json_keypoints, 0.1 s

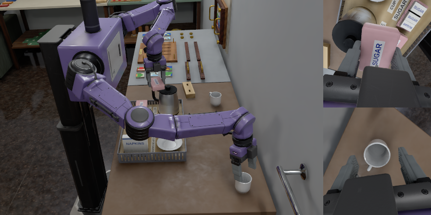R 662 -349 101, 15 -12 -98, -63 -77 0, 76. L 282 81 216, 0 1 -100, -93 -38 -1, 57. Base. Camera 512 -1193 937, -14 82 -56, 99 13 -5
{"right": {"points": [644.3, -333.7, 218.3, 692.5, -311.5, 100.4, 631.4, -385.9, 100.7]}, "left": {"points": [281.7, 79.7, 335.7, 246.5, 66.7, 215.4, 317.6, 95.5, 216.0]}, "base": [0.0, 0.0, 0.000]}

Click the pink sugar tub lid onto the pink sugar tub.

{"right": {"points": [644.4, -333.8, 218.2, 692.6, -311.5, 100.3, 631.5, -385.9, 100.6]}, "left": {"points": [243.9, 41.6, 319.4, 210.4, 33.7, 199.4, 276.7, 50.9, 199.3]}}
